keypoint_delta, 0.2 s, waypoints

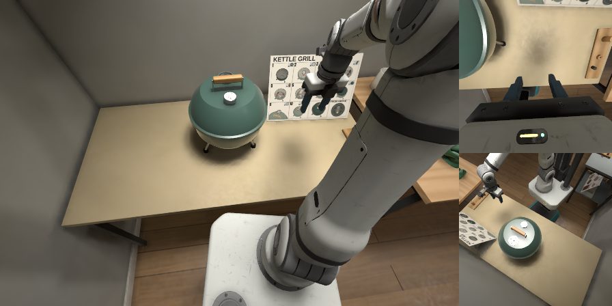R 278 460 480, 0 100 0, 99 0 16, 54. Camera 1490, 0 84 55, 100 0 0

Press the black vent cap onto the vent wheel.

R545528495503501499503500500
